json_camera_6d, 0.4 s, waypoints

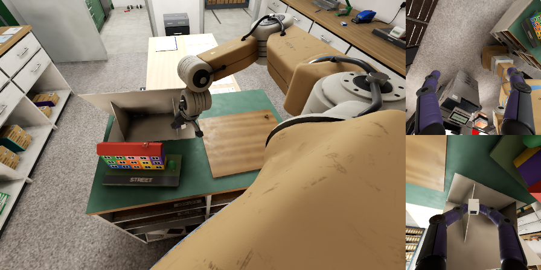R -80 -43 675, -26 21 94, -85 41 -33, 14, tips 0 -16 146, 0 15 146. L -555 148 -80, 0 63 78, 65 -59 48, 126, tips 0 75 146, 0 -74 147. Base. Head -50 51. Camera 661, 0 -63 -78
{"right": {"position": [-0.080, -0.043, 0.675], "rotation": [0.452, 0.889, -0.072, -0.852, 0.407, -0.330], "gripper": 0.014, "thumb": [0.000, -0.016, 0.146], "index": [0.000, 0.015, 0.146]}, "left": {"position": [-0.555, 0.148, -0.080], "rotation": [-0.764, -0.504, 0.403, 0.645, -0.594, 0.481], "gripper": 0.126, "thumb": [0.000, 0.075, 0.146], "index": [0.000, -0.074, 0.147]}, "base": [0.000, 0.000, 0.000], "head": [-0.870, 0.889]}

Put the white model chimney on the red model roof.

{"right": {"position": [-0.158, -0.039, 0.621], "rotation": [0.746, 0.656, 0.110, -0.506, 0.668, -0.546], "gripper": 0.001, "thumb": [0.000, -0.001, 0.139], "index": [0.000, -0.008, 0.135]}, "left": {"position": [-0.556, 0.148, -0.080], "rotation": [-0.764, -0.503, 0.404, 0.645, -0.594, 0.480], "gripper": 0.126, "thumb": [0.000, 0.075, 0.146], "index": [0.000, -0.074, 0.147]}, "base": [0.000, 0.000, 0.000], "head": [-0.870, 0.889]}
